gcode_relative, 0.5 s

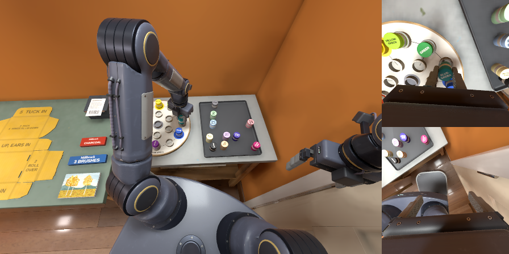R 262 -228 313, 0 0 -100, 0 -100 0, 110. L 444 243 68, 0 0 -100, -16 -99 0, 31. Base. Head 22 58. Camera 36 26 730, 49 20 -85, 38 -93 0

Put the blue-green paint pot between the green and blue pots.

T2 G91 G1 X-0.2 Y-1.7 Z-0.8 A0.0 B0.0 C0.0 S20.8
